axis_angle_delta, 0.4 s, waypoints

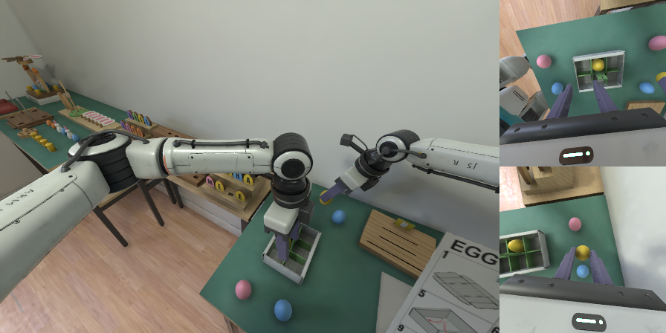R 610 -159 98, 24 28 -93, 76 -65 1, 35. L 398 -33 124, -4 -12 -99, 93 -36 1, 50. Base. Camera 154 16 568, 75 14 -65, 19 -98 0

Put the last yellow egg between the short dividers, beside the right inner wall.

right position: -10.4 4.6 0.0; rotation: 0.05 0.03 1.00 11.4; gripper: 3.3
left position: -9.8 -0.5 -1.9; rotation: 0.93 -0.35 0.10 5.6
base: 0.0 0.0 0.0
